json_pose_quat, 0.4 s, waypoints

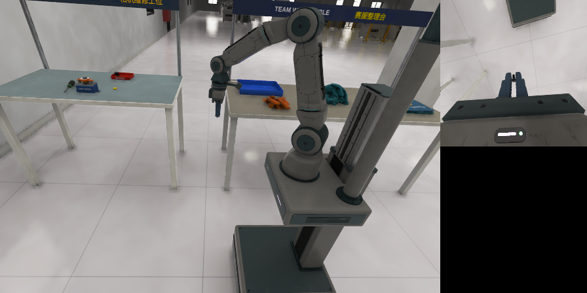R 401 -250 1027, 0 1 -100, 17 99 1, 8. Base. Camera 458 710 1476, -7 -83 -55, -100 4 6
{"arm": {"position": [0.401, -0.250, 1.027], "rotation": [0.001, 0.084, 0.996, 0.003], "gripper": 0.008}, "base": [0.000, 0.000, 0.000]}

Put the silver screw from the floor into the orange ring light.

{"arm": {"gripper": 0.007}, "base": [0.078, 0.000, -0.007]}
